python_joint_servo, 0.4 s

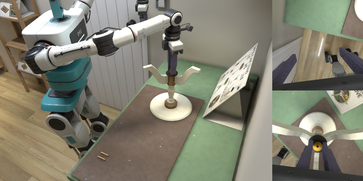R joints 104 2 -100 40 -74 94 -165, 602 -67 1054, 1 0 -100, 38 -92 0, 27. L joints -29 135 35 102 127 -80 34, 432 297 1098, 0 0 -100, 0 -100 0, 128. Torso joints 383. Base. Camera 598 -972 1652, -15 77 -62, 99 14 -8
right.servo_j([1.823, 0.038, -1.752, 0.705, -1.284, 1.648, -2.877])
right.gripper.move(0.027)
left.servo_j([-0.515, 2.364, 0.616, 1.786, 2.220, -1.389, 0.597])
left.gripper.move(0.128)
torso.move(0.383)
base.move(0.000, 0.000, 0.000)

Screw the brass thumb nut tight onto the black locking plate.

right.servo_j([1.847, 0.036, -1.820, 0.713, -1.215, 1.621, -2.067])
right.gripper.move(0.000)
left.servo_j([-0.515, 2.364, 0.616, 1.785, 2.221, -1.390, 0.596])
